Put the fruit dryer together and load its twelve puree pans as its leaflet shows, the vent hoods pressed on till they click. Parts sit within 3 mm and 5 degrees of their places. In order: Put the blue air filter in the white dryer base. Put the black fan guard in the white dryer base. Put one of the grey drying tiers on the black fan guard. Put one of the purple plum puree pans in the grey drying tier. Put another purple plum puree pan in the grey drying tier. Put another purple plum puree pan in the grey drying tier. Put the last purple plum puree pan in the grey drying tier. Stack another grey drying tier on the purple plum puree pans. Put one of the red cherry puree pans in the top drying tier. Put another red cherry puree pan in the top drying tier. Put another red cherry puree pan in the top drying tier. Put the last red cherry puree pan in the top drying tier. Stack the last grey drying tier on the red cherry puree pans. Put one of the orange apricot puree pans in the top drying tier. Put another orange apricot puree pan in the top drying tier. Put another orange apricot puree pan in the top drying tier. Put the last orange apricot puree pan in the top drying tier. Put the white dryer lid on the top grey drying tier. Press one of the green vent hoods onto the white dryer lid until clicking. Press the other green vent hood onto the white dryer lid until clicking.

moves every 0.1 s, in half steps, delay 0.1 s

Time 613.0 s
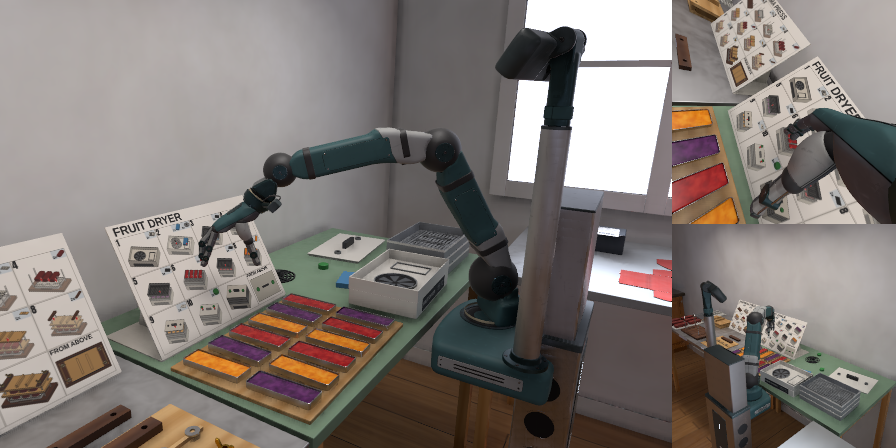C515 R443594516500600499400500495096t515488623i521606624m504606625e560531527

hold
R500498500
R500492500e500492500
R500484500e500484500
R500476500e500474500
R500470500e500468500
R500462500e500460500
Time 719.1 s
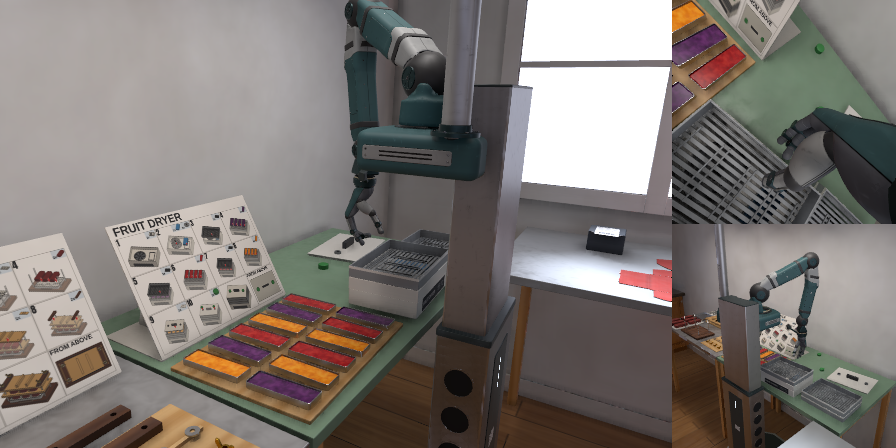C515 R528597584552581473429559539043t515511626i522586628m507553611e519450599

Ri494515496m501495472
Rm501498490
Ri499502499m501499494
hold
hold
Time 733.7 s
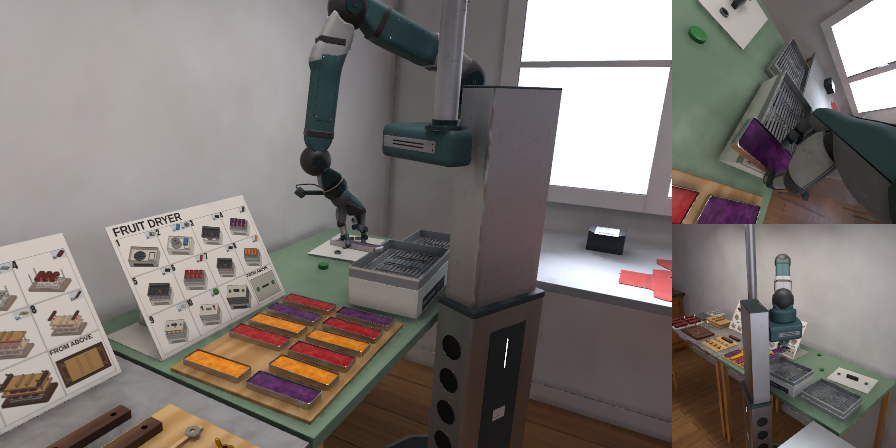C515 R516594555516593467573511567026t516519624i515575625m506545564e508454555

R510500497500498500500
R519504494500496502500
R535508491502494504500
R549510487502492504500
R563512488502488504500
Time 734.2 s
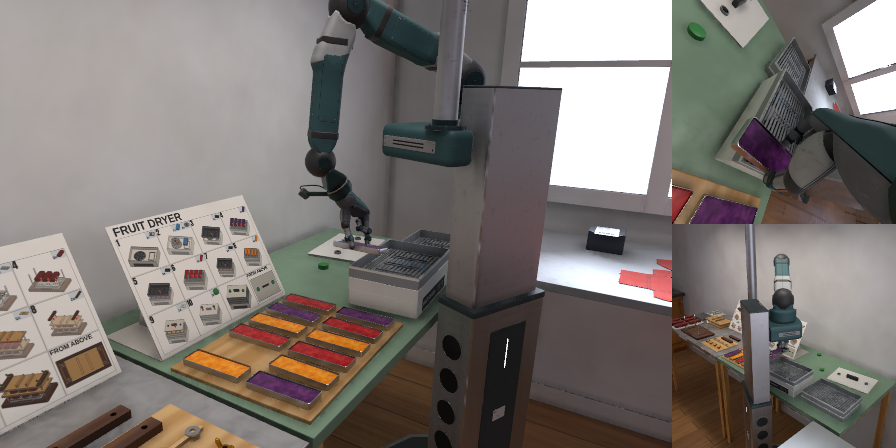C515 R520595554516593467571512569026t516519624i515575625m506545564e509454553

R569512489501488506500
R563512494501488506500
R551510497500490504500
R536506499500494502500
R524504500500496502500t500516498i502482496m500500499
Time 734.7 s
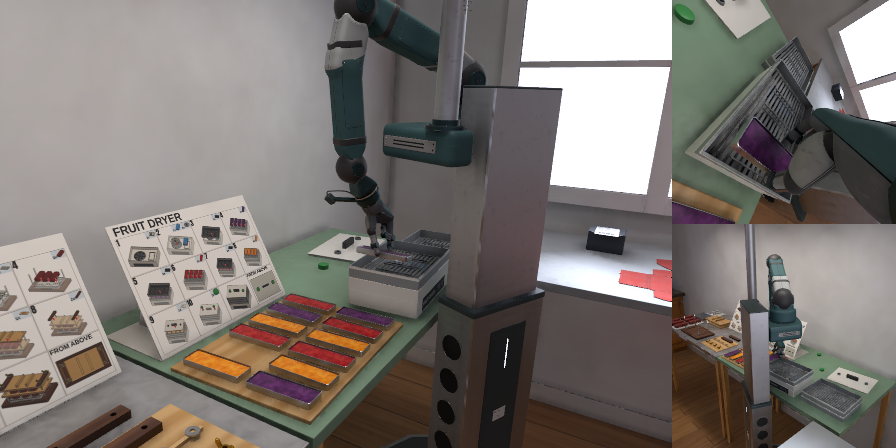C515 R536598552515594470563514576026t516519624i515575625m506545564e512455543

R512502501
hold
hold
hold
hold
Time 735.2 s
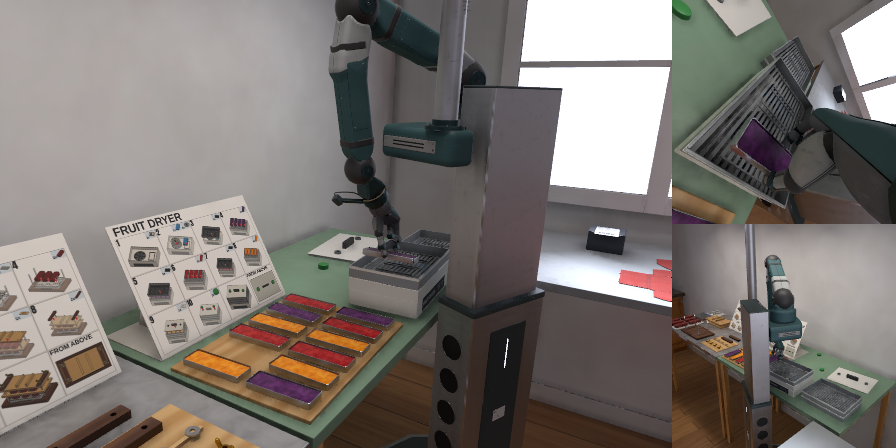C515 R539599552514594470562515577026t515518625i516575625m506545563e512455541

hold
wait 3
R502510502500502502500
R504522504
R504534504500502502500
R500540500
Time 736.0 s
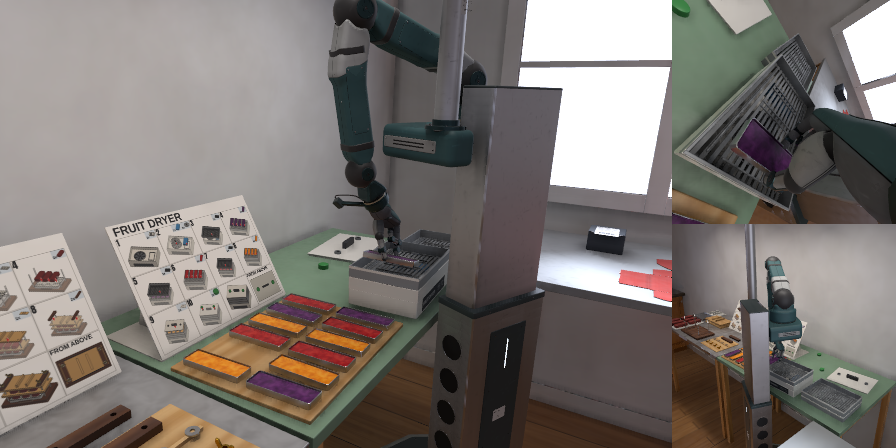C515 R539602552513594470562516576026t515518625i516575625m506545563e511458541

R500538500
R500532500
R502522500
R500514500
R500508500
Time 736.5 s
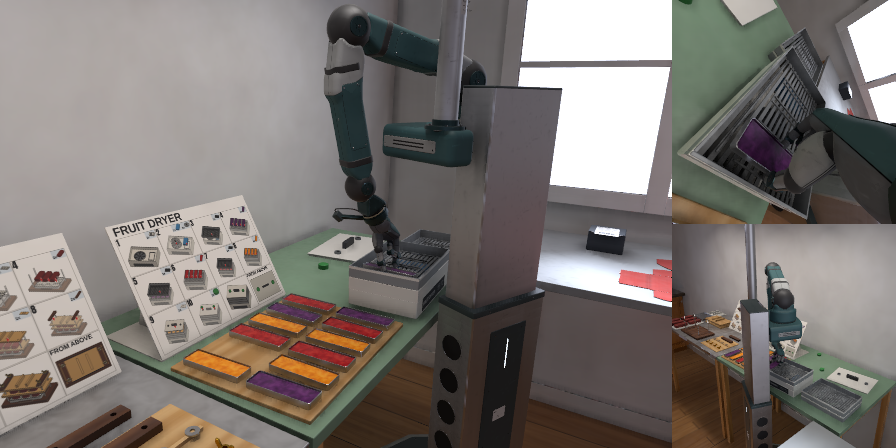C515 R539610552513595470563516576026t515518625i516575625m506545563e508467540

hold
hold
hold
R502498500
Rt501517496i501483496
hold
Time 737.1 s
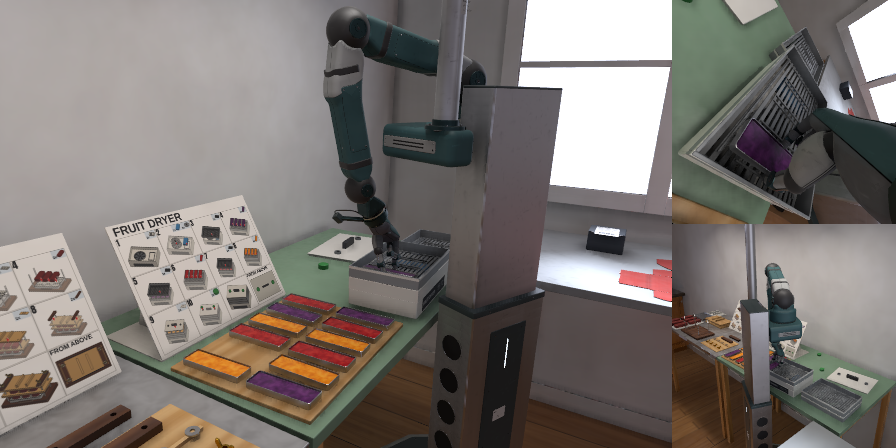C515 R539611552513595470563516576026t515518625i516574625m506545563e508468540

hold
R500500500t501509499i501491499
Rt500500501i501500500
Rt500498500i501502500
Rt500496500i500504500
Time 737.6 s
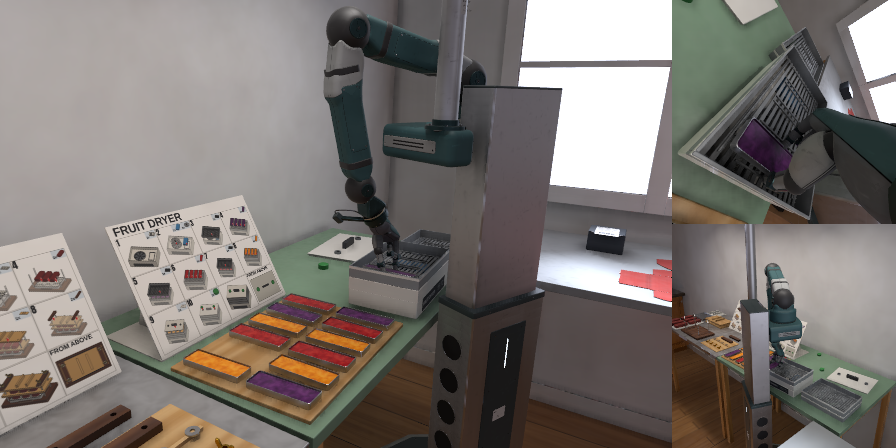C515 R539611552513595470563516576028t515517625i515575625m506545563e508468539

Rt500495500i500505500m500499503
Rt500496500m500499507
Rt500499500m500498507
Rm500500506
R500494500m500500505
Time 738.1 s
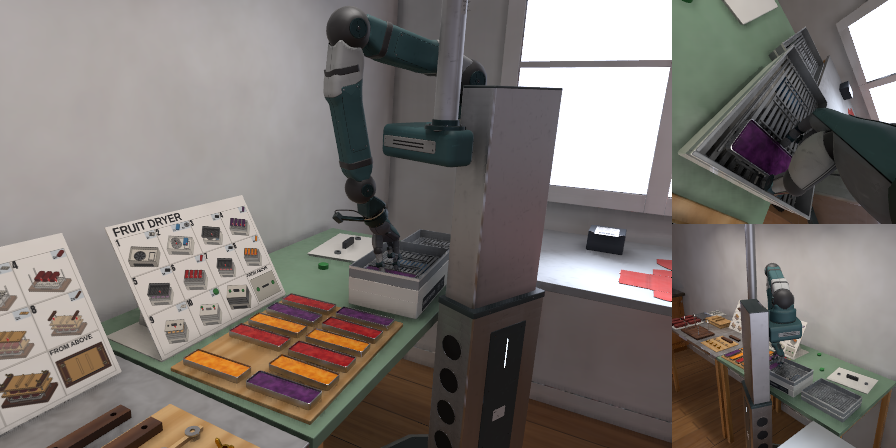C515 R539611552513595470563516576034t515512625i515579625m506543567e508468539

R500482500
R496470500
R484460498496498500500
R460456498490494503500m500500501
R428462497481490506500
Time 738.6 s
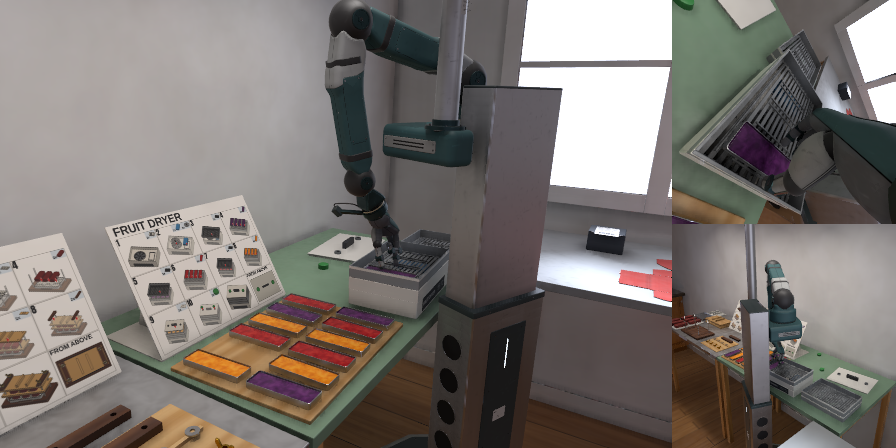C515 R537605552513594469562517576034t515513625i516581625m506543574e509462541

R409466501477486512500
R409462505476484520500
R419460508477482526500
R431466508479480528500
R439474508483480527500
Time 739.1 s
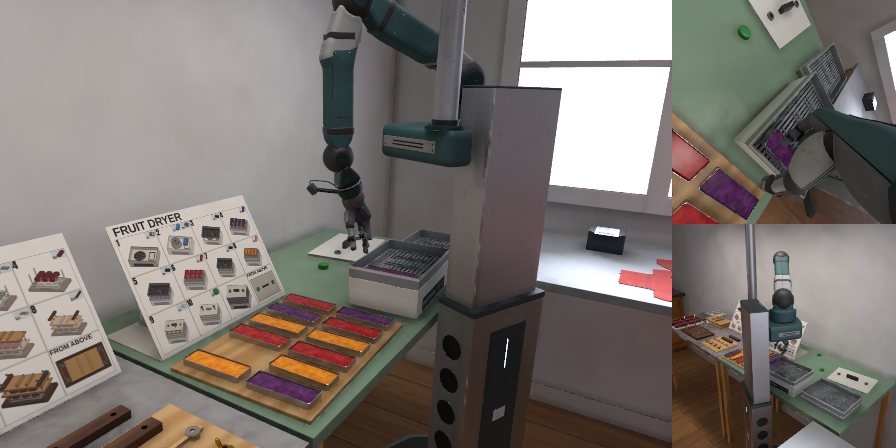C515 R517595552506588453549539578034t515513625i516581625m506543574e511449555

R447480507488480525500
R453486504490480523500
R466492503492484519500
R476494502495488514500
R484496502497492510500
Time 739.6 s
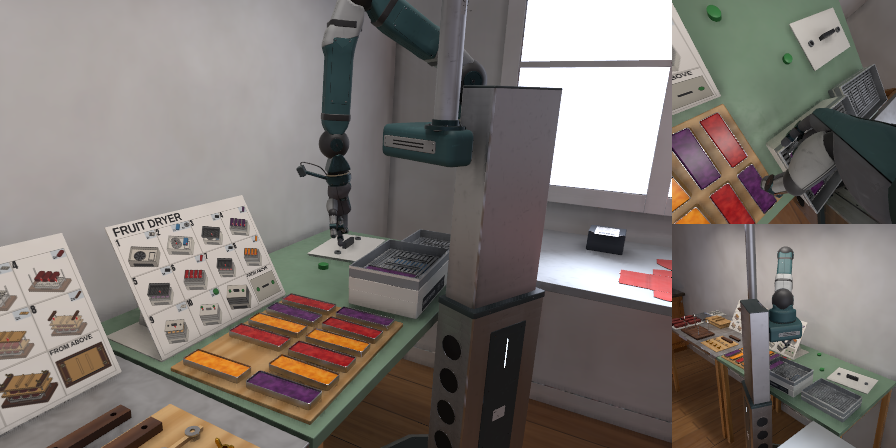C515 R504590553498583444527554579034t515513625i516581625m506543574e513443561

R490498501497494506500
hold
hold
hold
R500500500
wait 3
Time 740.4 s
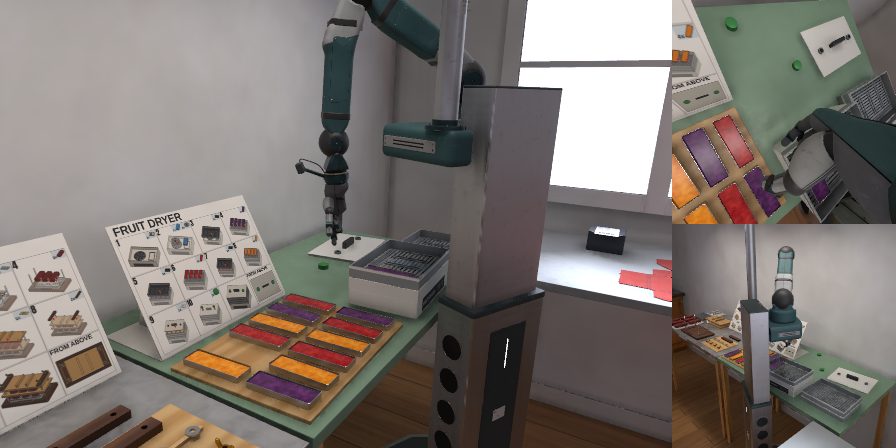C515 R501589553497581442519557580034t515513625i516581625m506543574e514442562

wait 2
B499500498
B494500494
B487500487
B480500478
R502498498 B473501469
B466501462
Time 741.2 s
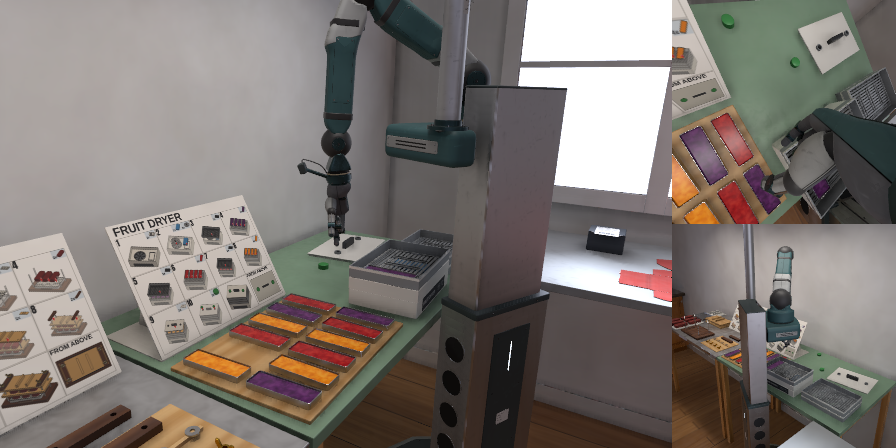C515 R502590552496581442521558579034t515513625i516581625m506543574e516443560

B460502457
B454502451
B448503445
B443504441
B439504436
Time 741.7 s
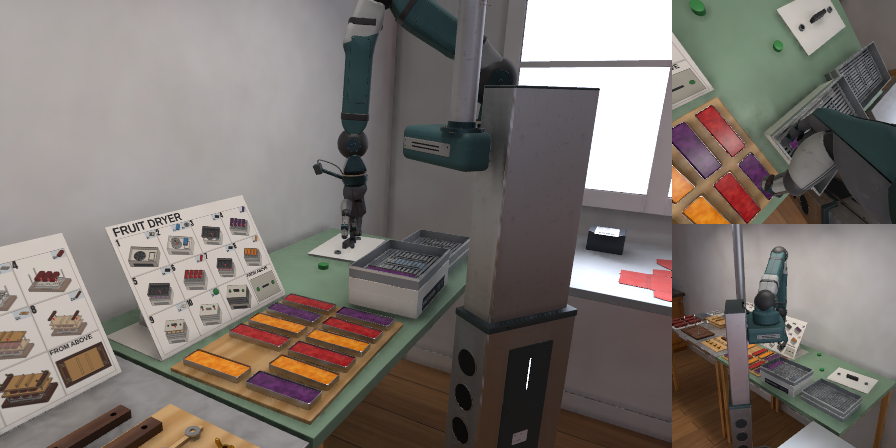C515 R512589547488581443532558575034t515513625i516581625m506543574e527442553

R500500500 B435505434
R500500500500502500500 B431505430
B427505427
B425506426
B424506423
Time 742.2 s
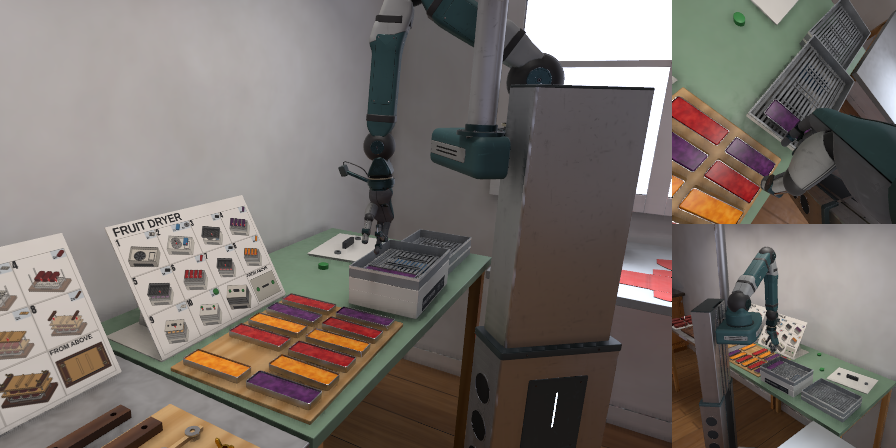C515 R525589537474581448549557565034t515513625i516581625m506543574e542442538

R500500500 B423506424
B422506424
B422506422
B423506424
B425506426
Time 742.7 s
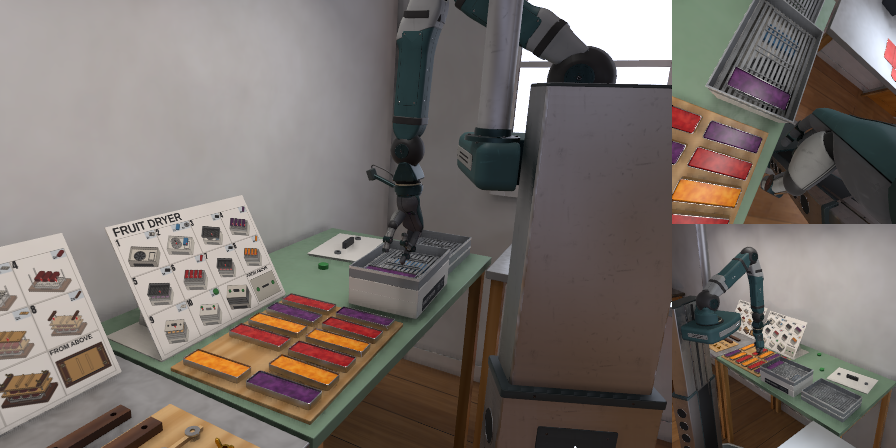C515 R537589520461581457565557549034t515513625i516581625m506543574e554442517

B427506428
B430505431
B433505435
B438504438
B442504443
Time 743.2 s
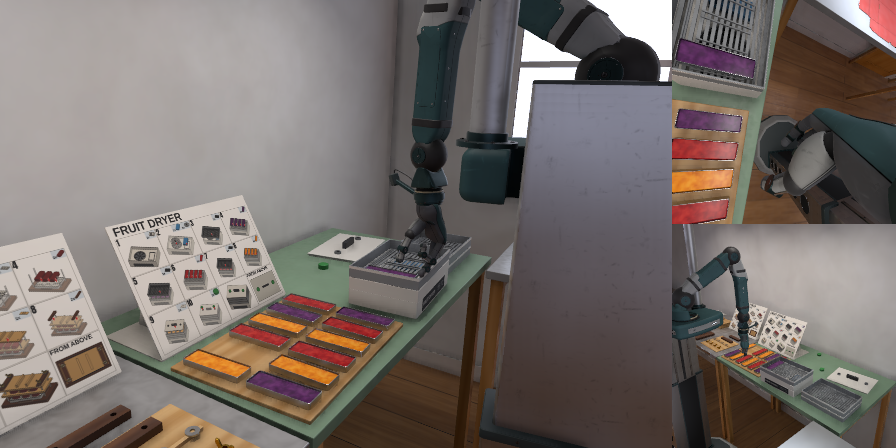C515 R544589499450581470577557529034t515513625i516581625m506543574e559442494

B447504448
B452503453
R500500500 B458503460
B464502467
B471502474
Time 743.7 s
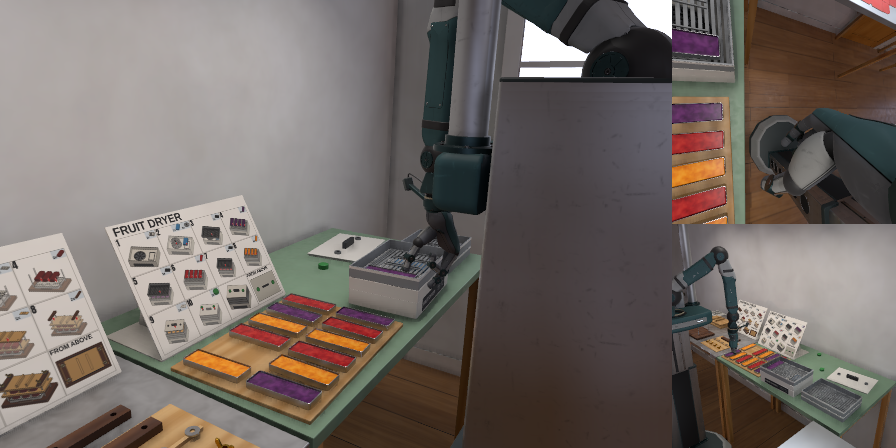C515 R546589486446581479580557515034t515513625i516581625m506543574e559442477

R500500502500498500500 B478501482
B485501489
B492501495
B496501498
B493501499
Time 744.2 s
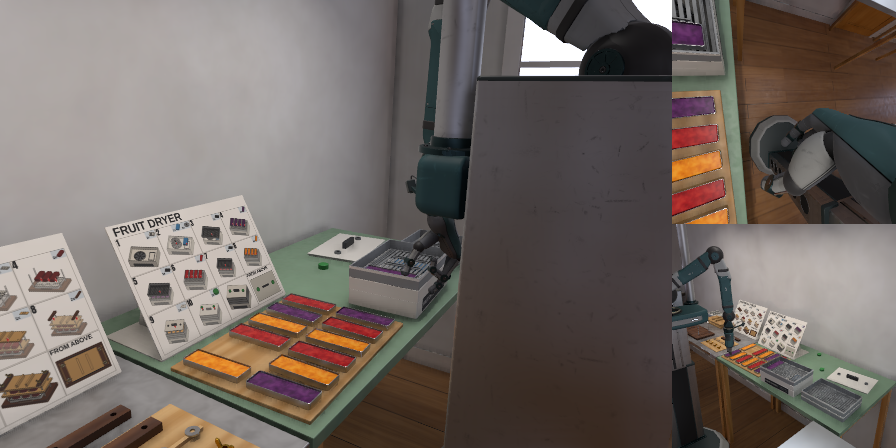C515 R545589479444581483581557509034t515513625i516581625m506543574e558442470

R500500500 B485501498
B475501501
B467501506
B459500509
B452500510
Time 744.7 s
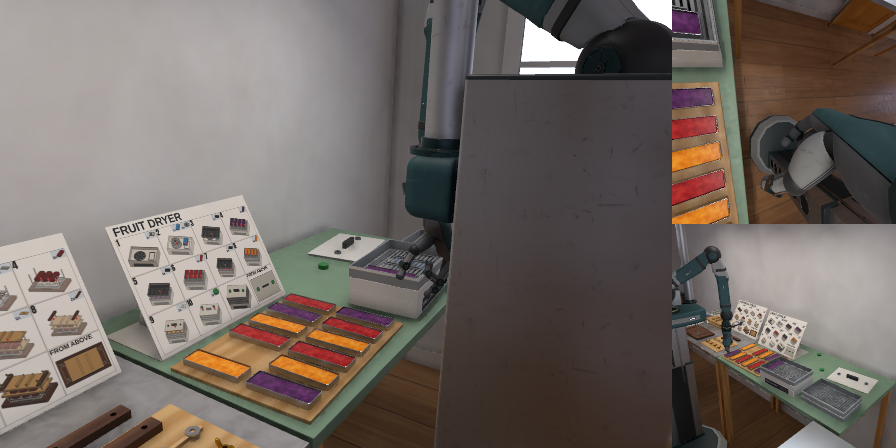C515 R540589473444581484581558508034t515513625i516581625m506543574e553442464

B445499511
B439499511
B434499510
B430499508
B427498508
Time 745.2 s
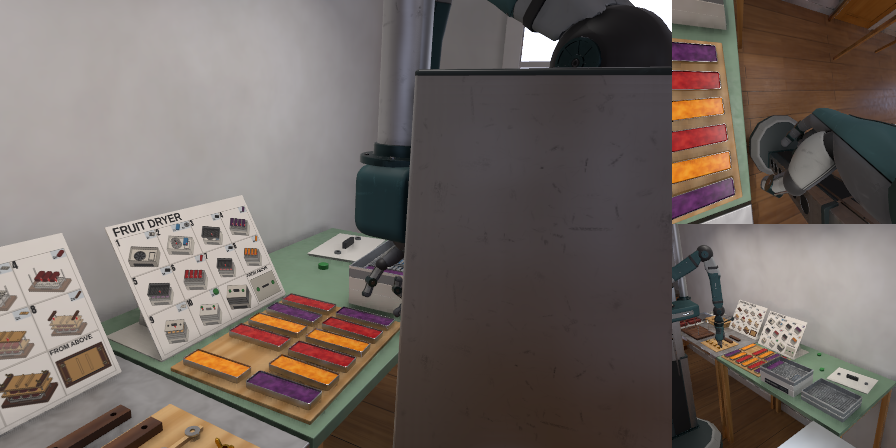C515 R524589453444581484581558509034t515513625i516581625m506543574e534442441

B425498507
B424498505
B425498504
B427498503
B428498501
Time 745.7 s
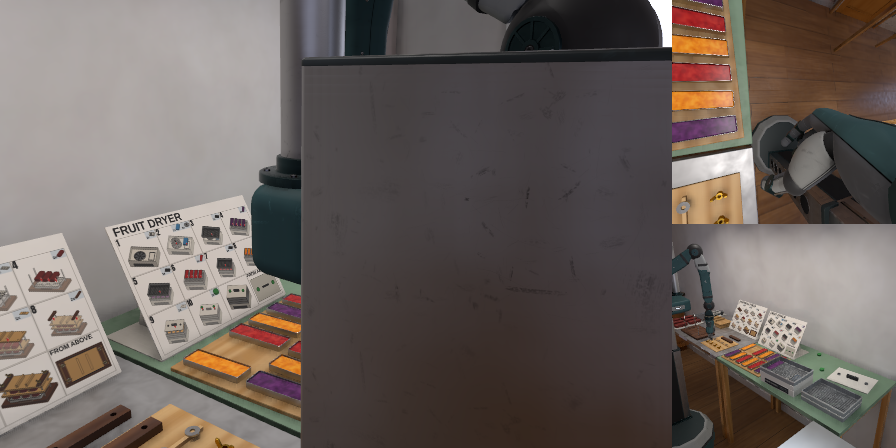C515 R497589419445581483581557510034t515513625i516581625m506543574e510442410

B431499500
B436499500
B441499500
B447499500
B454499499
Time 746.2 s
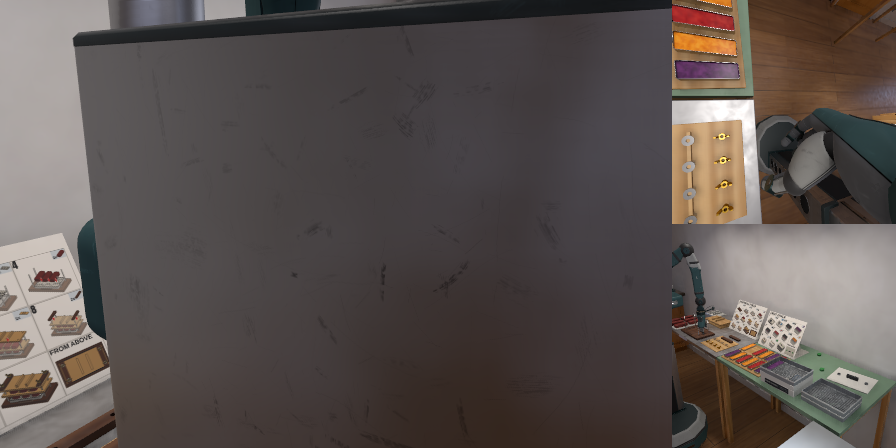C515 R478589393445581482581557511034t515513625i516581625m506543574e489442383

B462499499
B469499499
B478499499
B487499498
hold
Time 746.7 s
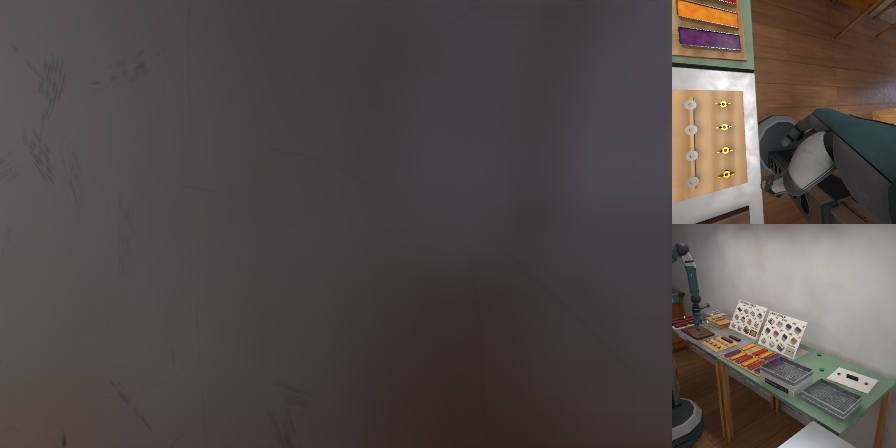C515 R465589376445581482581557511034t515513625i516581625m506543574e478442367

hold
hold
hold
hold
R499504510504496502500 B500500500
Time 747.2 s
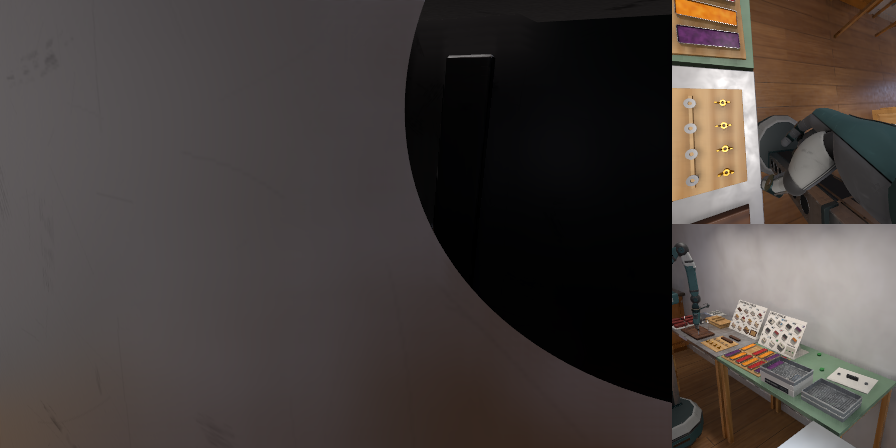C515 R465589375445581482581557511034t515513625i516581625m506543574e478442367

R500510522506492505500
R498516540511486507500
R497522558517482510500
R499530574523476510500
R502536589529470511500
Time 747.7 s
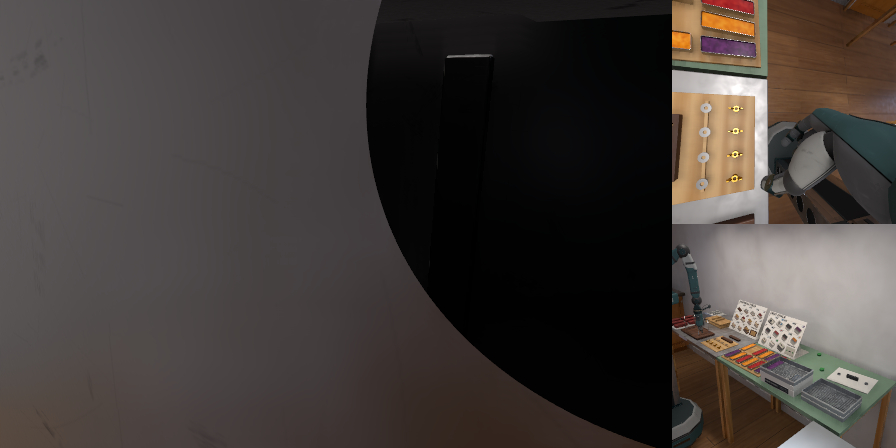C515 R464592383442580483577560522034t515513625i516581625m506543574e479446370

R505540599533468509500
R510540601536468505500
R516538602536468501500
R521538600538468500500
R525538599539470496500
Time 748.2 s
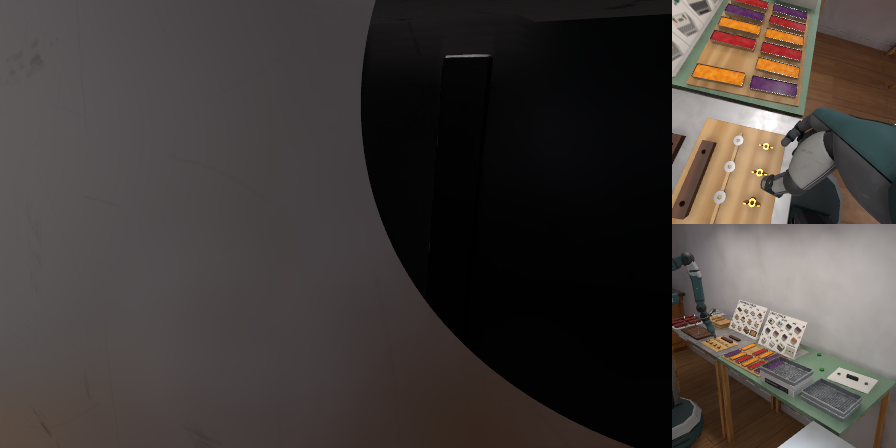C515 R464601404441580487563555554034t515513625i516581625m506543574e485458380

R529538597539472492500
R535536598537472489500
R537534596538474485500
R540532588536476485500
R539530576532480485500
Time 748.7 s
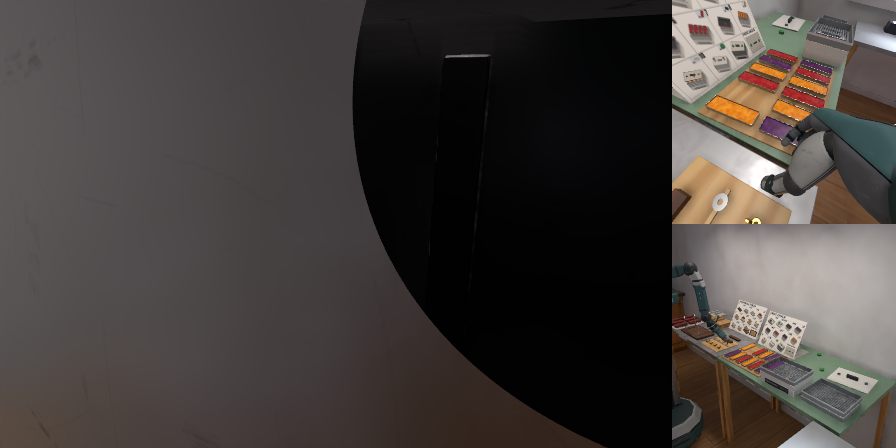C515 R471611430448585499547530583034t515513625i516581625m506543574e492474388

R534524564527484487500
R529520551521488488500
R523514536515492491500
R516510524511496495500
R509504511506498497500
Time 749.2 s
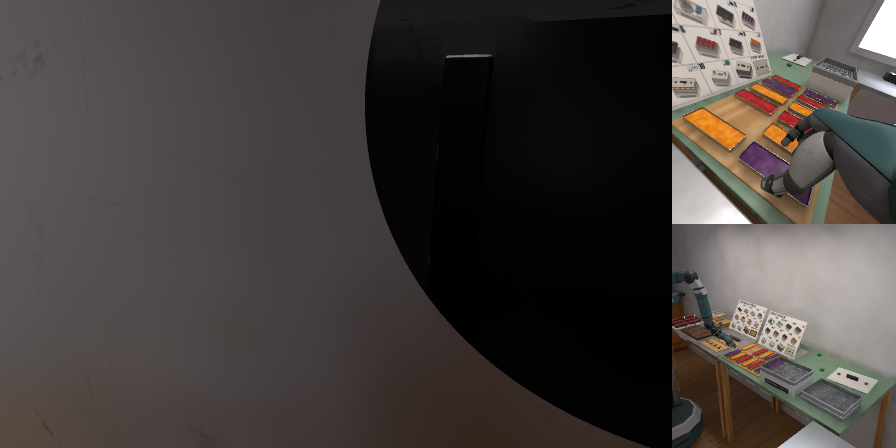C515 R479618448458590512535504594034t515513625i516581625m506543574e498486391

hold
hold
hold
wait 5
R500510500
R500522500
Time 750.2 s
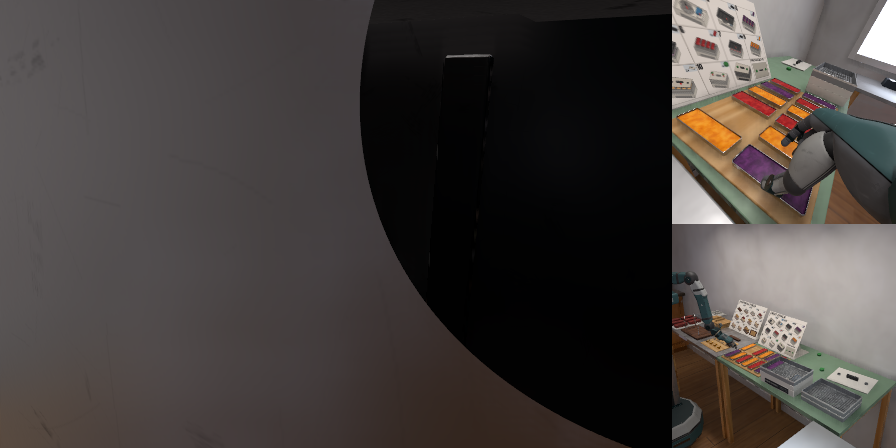C515 R480619450459590514534500594034t515513625i516581625m506543574e499487391

R500536500
R500540500
R502538500
R502532500
R502524500
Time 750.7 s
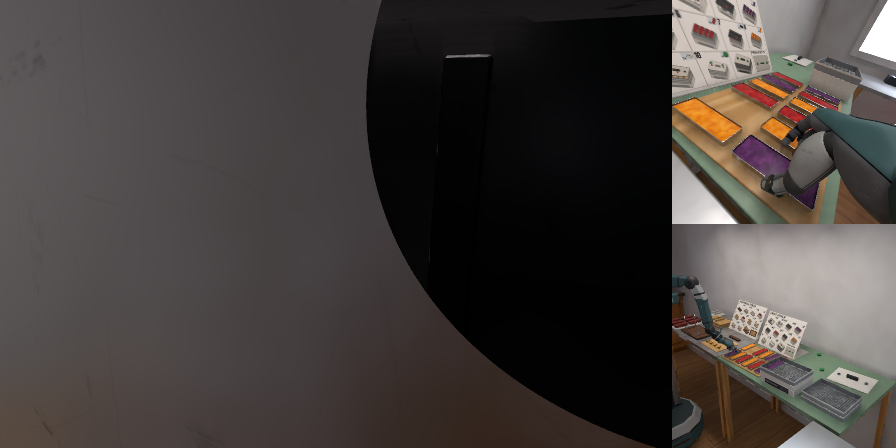C515 R480627450459590514534501594034t515513625i516581625m506543574e498496391

R500514500
R500508500
R500502500
hold
hold
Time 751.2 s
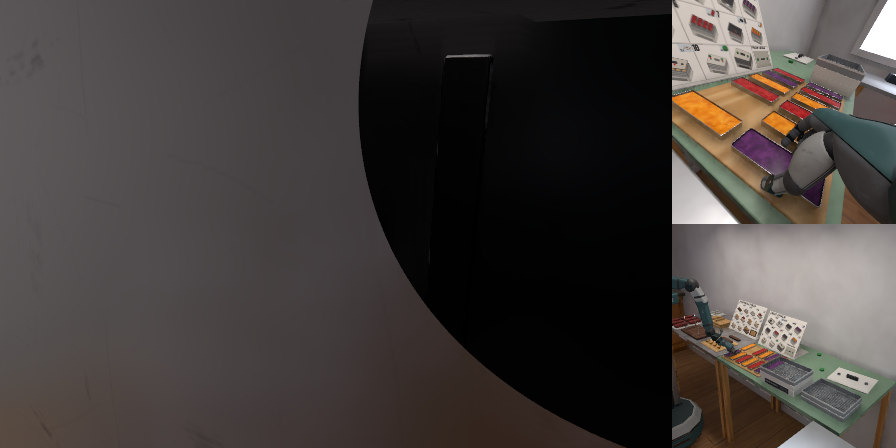C515 R480631450459590514534501594034t515513625i516581625m506543574e499500391

Rt500505500i500495500
hold
hold
Rt500499500i500496500
Ri500495500
Rt500503500i500497500
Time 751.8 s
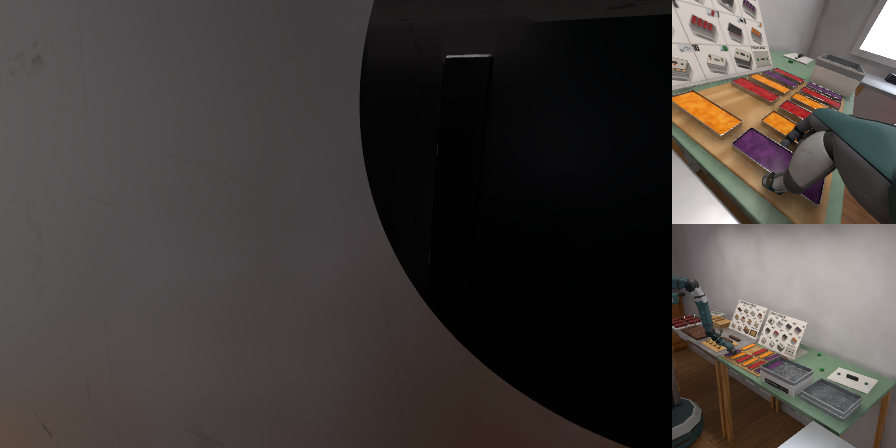C515 R480631450459590514534500594029t515515625i516576625m506543574e499499391

Rt500511499i500492499m500500498
Rt501518497i501487497m500500497
Rt501518497i502485497m500500497
Rt501519496i502482496m500500497
Rm500500497
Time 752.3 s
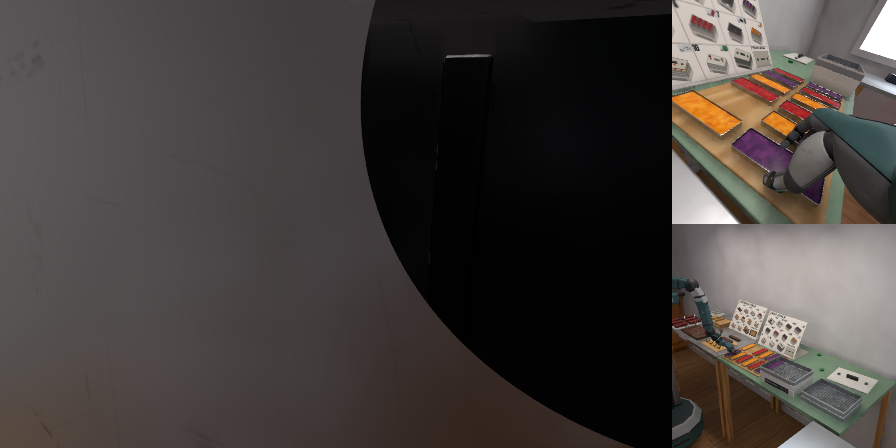C515 R480631450459590514534500594026t515518625i516574625m506543571e499499391

Rm500500497
Rm500500497
R500494500
R500484500m500500497
R500468502
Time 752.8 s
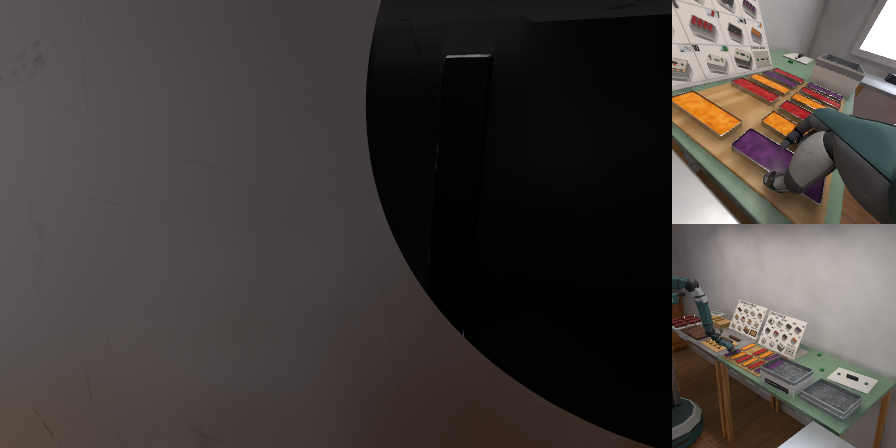C515 R480630450459590514534501594025t515518624i515574625m506543567e499499391

R498450504m500500497
R491432511
R482420524500498500500
R470416541500496500500m500501499
R461420555500494500500
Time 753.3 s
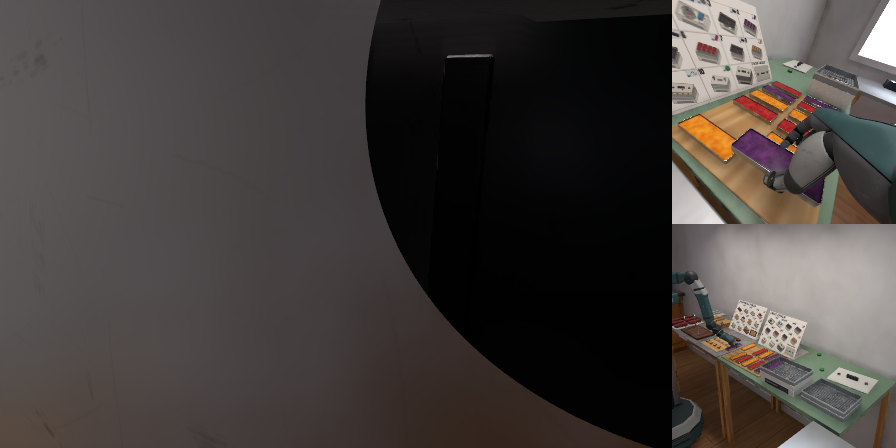C515 R478615453459590514533500594025t515518624i515574625m506543564e498487391

R456428560500494500500
R456436556500494500500
R461444549500494500500
R468454539
R475466528500496500500
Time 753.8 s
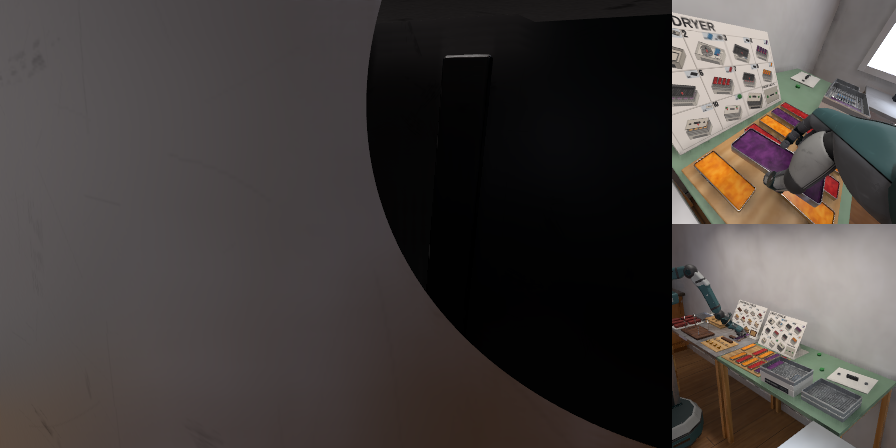C515 R467598467459590512529500596026t515518624i515574625m506544563e494476389

R482478518
R489486511
hold
R500496502
hold
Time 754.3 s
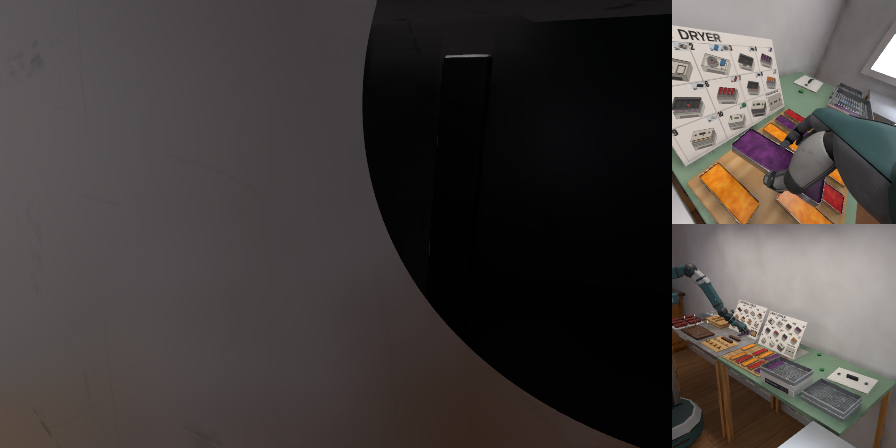C515 R464594470458590511527500596026t515518624i515574625m506544563e493475388

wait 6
B502500499
B508500498
B518500497
B529500497
B538500496
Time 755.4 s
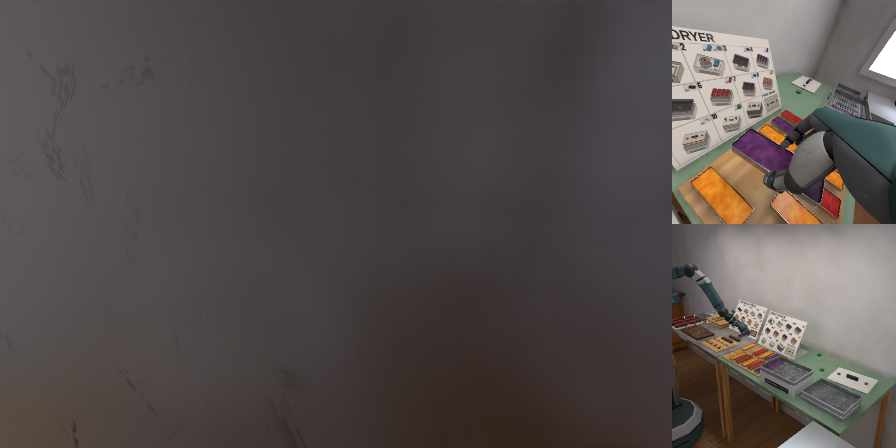C515 R468594474459590512528500596026t515518624i515574625m506544563e495475391

B547500494
R500500500 B554500493
B560500492
B566499490
B570499489
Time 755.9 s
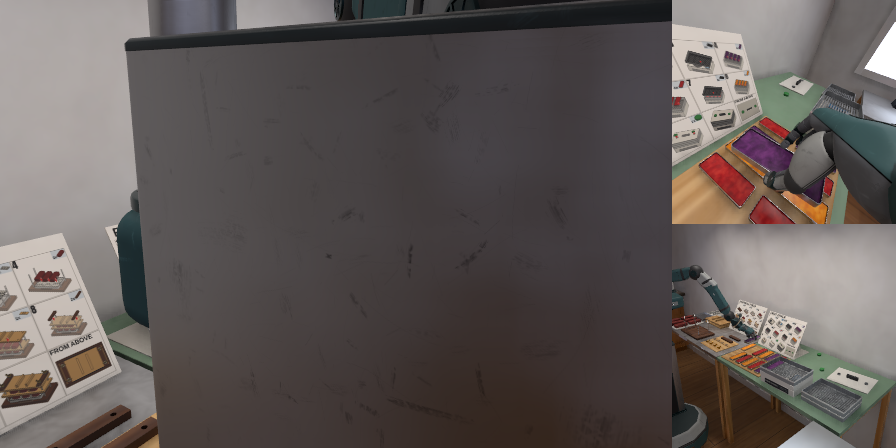C515 R488594496459590513530500595026t515518624i515574625m506544563e512475410

B573499490
B573500491
B574499490
B572499490
B569499490
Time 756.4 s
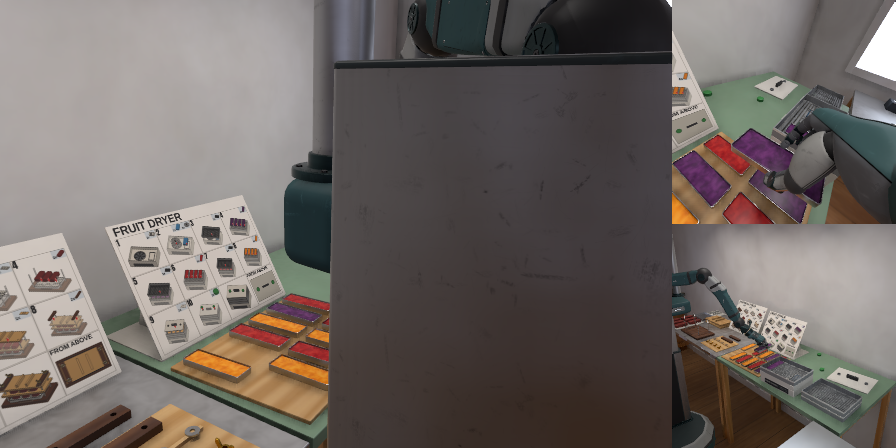C515 R518594526459590514534500594026t515518624i515574625m506544563e539475439

B564500492
B558500492
B551500493
B544500493
B535500495
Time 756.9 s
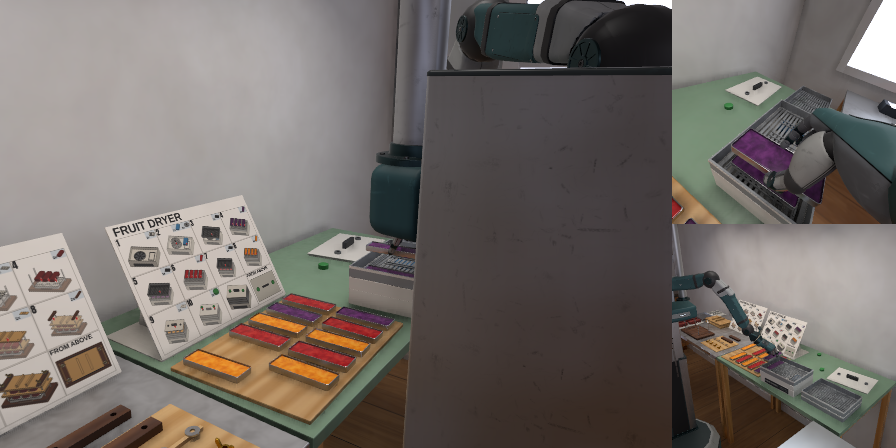C515 R543594550460590515536500593026t515518624i515574625m506544563e562475463

B525500496
B515500497
hold
hold
hold
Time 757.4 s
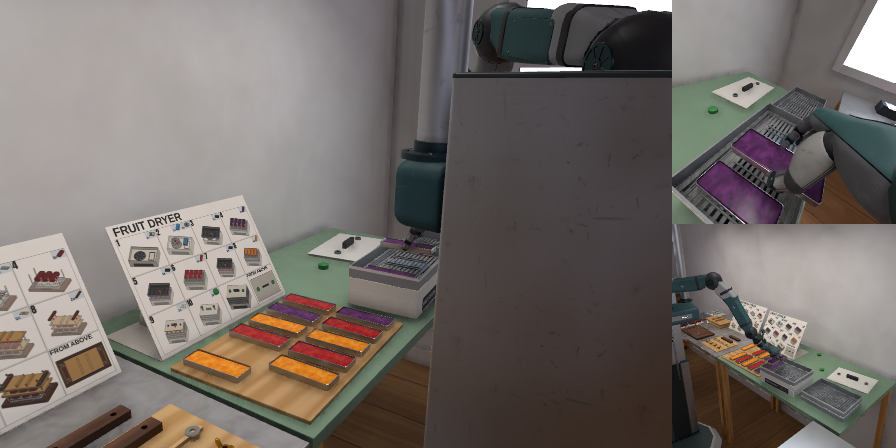C515 R551594557460590516537500593026t515518624i515574625m506544563e571475472

hold
hold
R497504508
R490510517
R485518529
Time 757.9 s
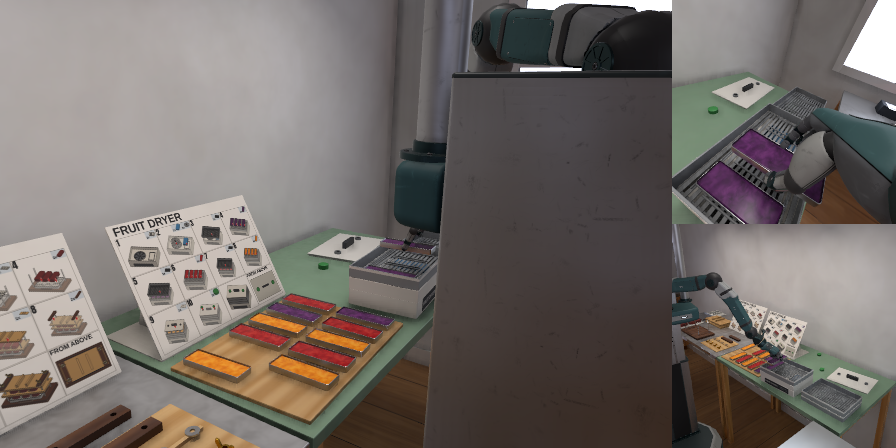C515 R551594557460590516537500593026t515518624i515574625m506544563e571475472

R484522537500500502500
R487518533t503518496m500501500
R490512521502500500500
R495504510
R500502502
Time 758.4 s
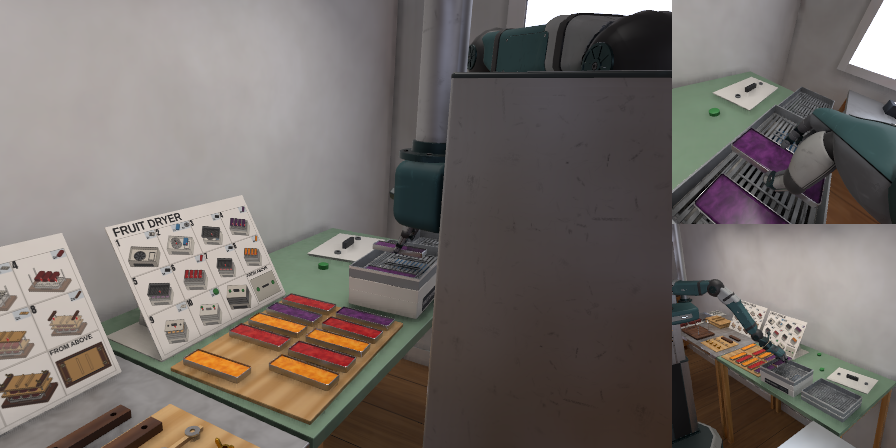C515 R547599565459590516537501593026t516518624i515574625m506545563e569485473

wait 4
R500498500500500500500
Rt501518497
hold
hold
R500506500
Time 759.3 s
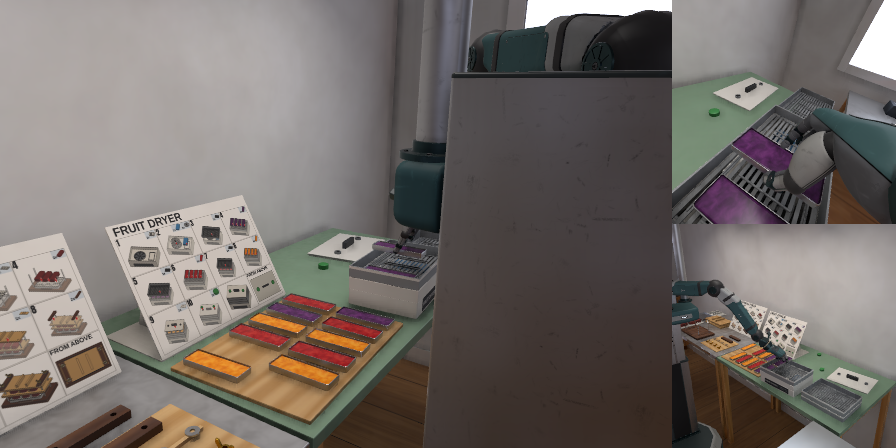C515 R547599565459590516537500593026t516518624i515574625m506545563e569486473

R500516500500498498500
R500528498
R500536498502498498500
R500536498
R500532498
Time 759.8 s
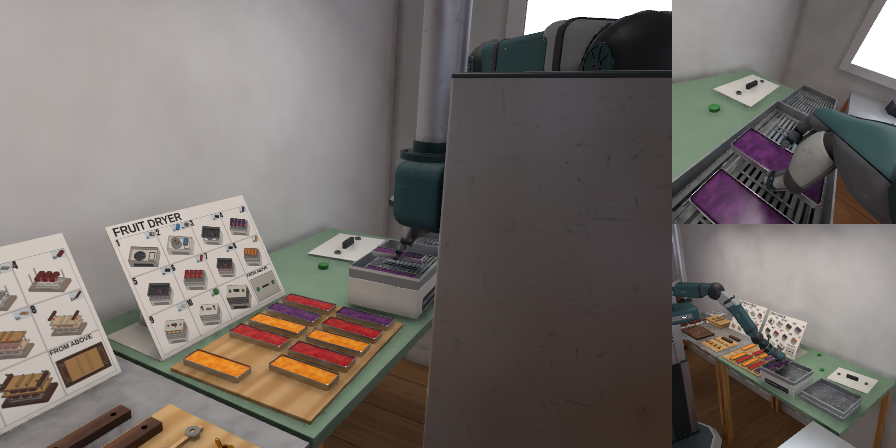C515 R547604565460590516536500593026t516518624i515574625m506545563e569490474

R500526500
R502520500
R502516498
R502508500
R500506500
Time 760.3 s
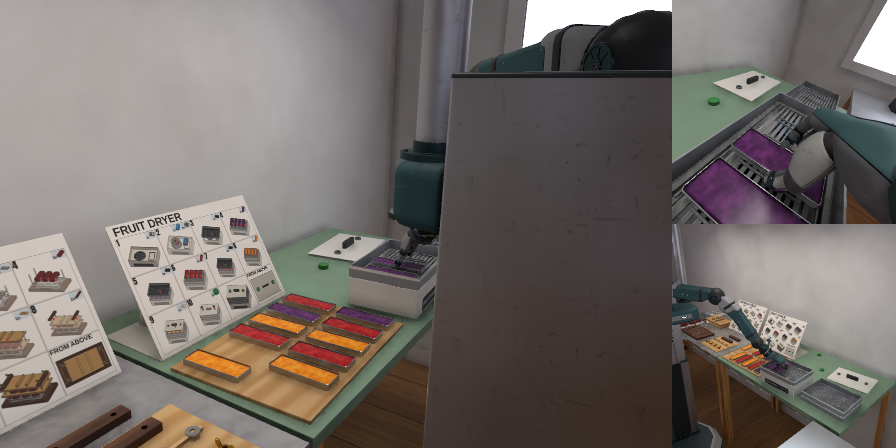C515 R547611565460590516535499594026t516518624i515574625m506545563e569497473

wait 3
Rt500518497
hold
hold
Rt500509499i501491499
Rt501500500i500499500
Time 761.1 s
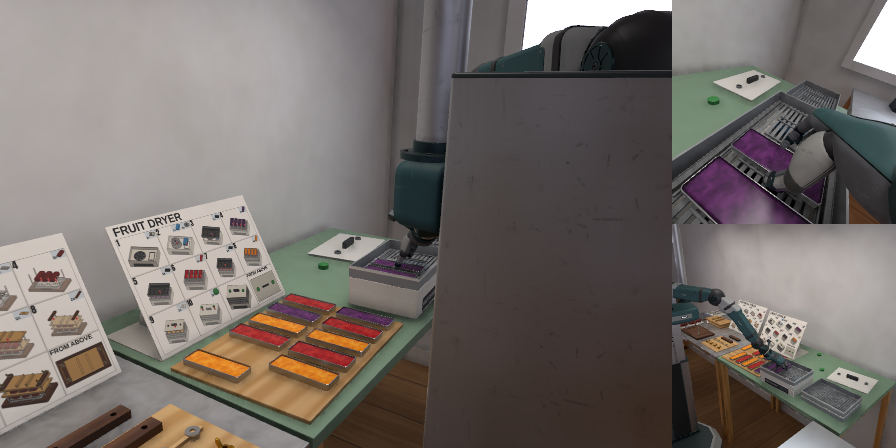C515 R547612565460590516535499593026t515518625i515574625m506545563e569498473

Rt500498500i500502500
Rt500496500i500504500
Rt500495500i500506500m500499503
Rm500499507
Rt500498500i500502500m500498507
Rm500499507
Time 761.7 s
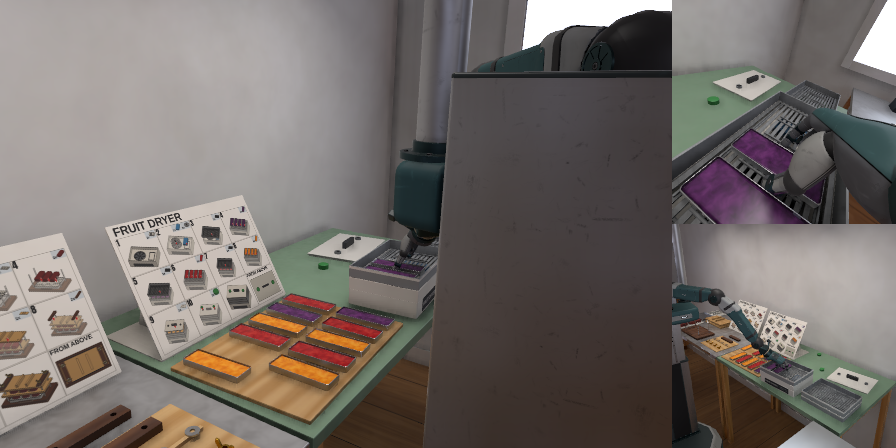C515 R547612565460590516535499594034t515513625i515580625m506544565e569498473

R500494498
R500486498m500500503
R500470500
R500452500
R500442500
